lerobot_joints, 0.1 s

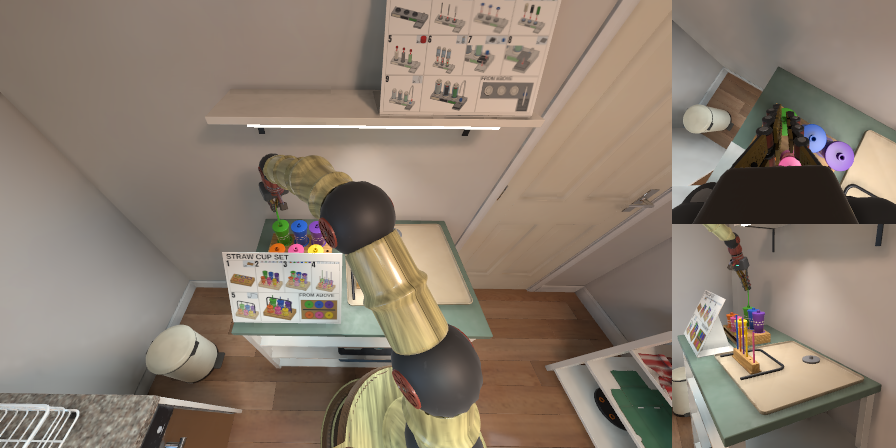R joints -33 27 21 67 -1 38 1, 718 445 289, 38 24 -89, 53 -85 0, 6. Torso joints 276. Base. Camera 58 198 915, 67 0 -75, 1 -100 0
{"j1.pos": -33.0, "j2.pos": 26.9, "j3.pos": 20.6, "j4.pos": 67.1, "j5.pos": -0.9, "j6.pos": 38.4, "j7.pos": 1.5, "grip.pos": 5, "t1.pos": 276.2, "forward.pos": 0.0, "left.pos": 0.0, "turn_left.pos": 0.0}

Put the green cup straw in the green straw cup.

{"j1.pos": -33.0, "j2.pos": 28.0, "j3.pos": 22.7, "j4.pos": 68.3, "j5.pos": -0.9, "j6.pos": 34.0, "j7.pos": 1.5, "grip.pos": 0, "t1.pos": 276.2, "forward.pos": 0.1, "left.pos": 0.2, "turn_left.pos": 0.0}
